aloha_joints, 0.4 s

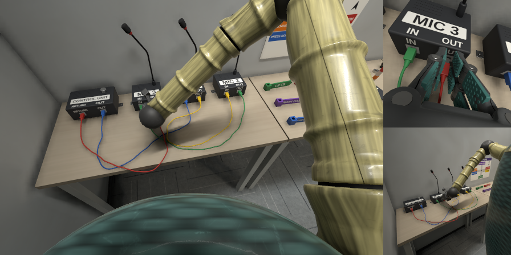R joints 113 3 49 117 35 68 130, 703 155 58, 80 14 -58, 17 -99 -1, 14. Torso joints 543. Base. Camera 125 -1 634, 61 -1 -79, -1 -100 0
[1.976, 0.056, 0.859, 2.048, 0.609, 1.187, 2.271, 0.12, 0.543, 0.000, 0.000, 0.000]

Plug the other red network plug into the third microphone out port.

[1.943, 0.031, 0.826, 2.063, 0.449, 1.325, 2.362, 0.00, 0.543, 0.000, 0.000, 0.000]
